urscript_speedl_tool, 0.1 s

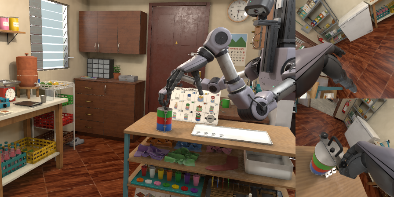R 143 392 1975, 0 100 0, -87 0 -50, 18, tips 15 30 124, 22 63 125, 5 63 125, -11 40 63, -27 38 57. L 145 143 972, 0 100 0, 100 0 1, 96, tips 15 12 123, 26 -105 124, 5 -106 125, -16 -106 122, -40 -102 103. Base. Camera 1357, 1 18 98, 100 -4 0

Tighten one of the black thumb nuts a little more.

speedl(in_tool([0.000, 0.000, 0.000, 0.00, 0.01, 1.56]), a=5) # right
rq_move(246) # right
set_thumb([-0.001, -0.008, 0.013]) # right
set_index([0.000, 0.000, 0.000]) # right
set_middle([0.000, 0.000, 0.000]) # right
set_ring([0.000, 0.000, 0.000]) # right
set_little([0.000, 0.000, 0.000]) # right
speedl(in_tool([0.000, 0.000, 0.000, 0.00, 0.00, 0.00]), a=5) # left
rq_move(0) # left
set_thumb([0.000, 0.000, 0.000]) # left
set_index([0.000, 0.000, 0.000]) # left
set_middle([0.000, 0.000, 0.000]) # left
set_ring([0.000, 0.000, 0.000]) # left
set_little([0.000, 0.000, 0.000]) # left
set_base([0.000, 0.000, 0.00])
